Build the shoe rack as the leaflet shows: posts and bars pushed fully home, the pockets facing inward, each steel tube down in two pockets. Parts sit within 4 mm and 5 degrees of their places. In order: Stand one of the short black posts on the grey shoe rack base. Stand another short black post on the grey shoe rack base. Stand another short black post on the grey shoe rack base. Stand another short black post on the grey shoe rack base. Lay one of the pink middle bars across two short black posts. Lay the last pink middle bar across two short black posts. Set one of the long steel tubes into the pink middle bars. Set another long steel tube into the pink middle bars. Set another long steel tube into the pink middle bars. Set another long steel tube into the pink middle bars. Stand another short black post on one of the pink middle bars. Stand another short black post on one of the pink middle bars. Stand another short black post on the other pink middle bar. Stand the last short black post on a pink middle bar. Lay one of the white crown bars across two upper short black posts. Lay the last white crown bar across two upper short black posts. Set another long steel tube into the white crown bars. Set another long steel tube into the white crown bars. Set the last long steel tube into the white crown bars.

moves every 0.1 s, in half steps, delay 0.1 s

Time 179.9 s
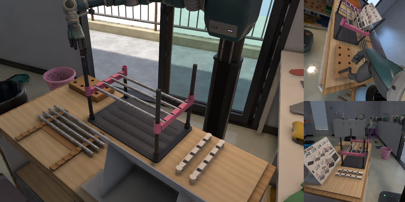C535 R413639554500600500537501407037t515521625i524573625m506573625r490540566l478539559e476582604

R535486477
R553482462
R563482451
R568484446499498498500
R564484448
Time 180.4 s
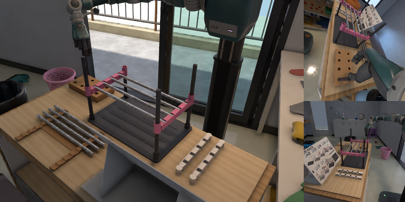C535 R421637547500600501537501407037t515521625i524573625m506573625r490540566l478539559e479579609

R550488461
R536492474
R521496488
hold
hold
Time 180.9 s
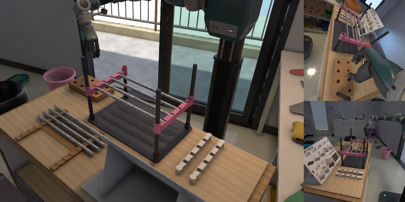C535 R432634538500600501538500407037t515521625i524573625m506573625r490540566l478539559e480577612

hold
hold
hold
B500497500
B500493500
B500488500
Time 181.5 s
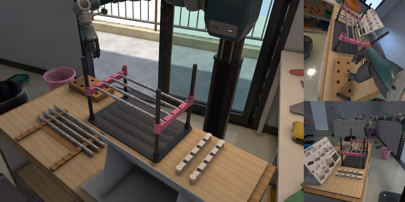C535 R432634538500600500538500407037t515521625i524573625m506573625r490540566l478539559e480577612

B500483500
B500478500
B499473500
B499469500
B499465500
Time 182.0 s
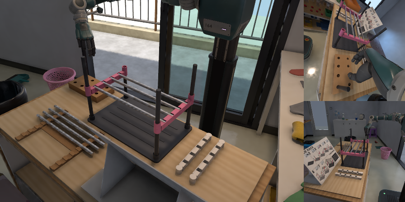C535 R425635544500600500538500407037t515521625i524573625m506573625r490540566l478539559e473577618

B500461500
B500458500
B500455500
B499453500
B499452500
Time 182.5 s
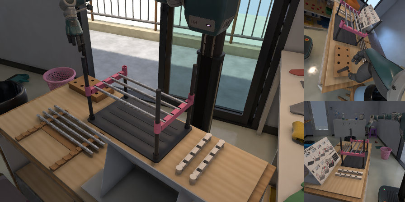C535 R409635557500600500538500407037t515521625i524573625m506573625r490540566l478539559e457577630

B499451500
B499449500
B499449500
B499449500
B500450500
